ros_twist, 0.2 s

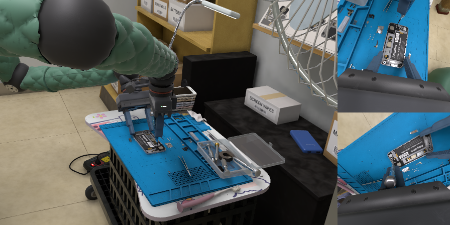R 770 -1 73, 0 0 -100, -6 100 0, 10. L 729 105 24, 22 -64 -74, -94 -33 1, 57. Base. Camera 645 -1005 618, 14 89 -43, 99 -12 6

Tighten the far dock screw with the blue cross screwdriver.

right_twist: {linear: {x: 0.005, y: -0.002, z: -0.006}, angular: {x: 0.00, y: 0.02, z: 1.97}}
right_gripper: {position: 0.000}
left_twist: {linear: {x: 0.000, y: 0.000, z: 0.000}, angular: {x: 0.00, y: 0.00, z: 0.00}}
left_gripper: {position: 0.057}
cmd_vel: {linear: {x: 0.000, y: 0.000}, angular: {z: 0.00}}
